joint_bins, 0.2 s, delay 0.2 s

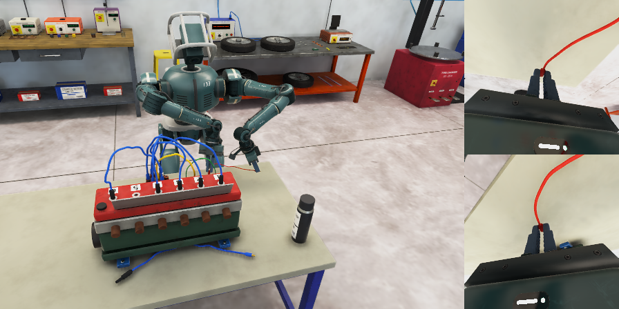R joints 105 -1 -118 106 78 -76 -45, 397 16 61, 37 -18 -91, 43 90 0, 9. L joints 102 37 -120 108 80 -87 -26, 437 241 60, 6 40 -91, -99 12 -1, 9. Torso joints 232. Base. Camera 1606 -260 954, -80 25 -54, 27 96 5

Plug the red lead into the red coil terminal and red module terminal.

127 139 137 124 145 126 135 0 127 131 138 122 140 133 129 0 128 128 128 128
